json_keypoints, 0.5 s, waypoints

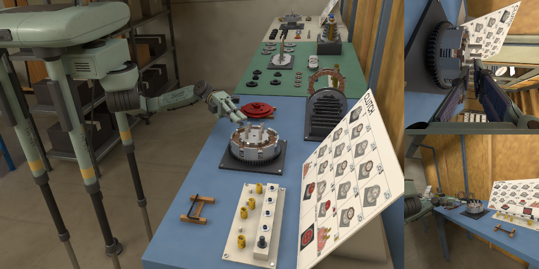R 625 57 97, 70 -70 -14, 10 -10 99, 8. Base. Camera 834 -919 605, -29 82 -49, 95 29 -8
{"arm": {"points": [541.0, 140.4, 113.8, 624.0, 58.0, 83.4, 626.7, 55.3, 111.1]}, "base": [0.0, 0.0, 0.000]}

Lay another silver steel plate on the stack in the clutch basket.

{"arm": {"points": [535.1, 146.1, 114.7, 617.9, 63.6, 83.9, 620.8, 60.8, 112.7]}, "base": [-0.1, 0.0, 0.000]}
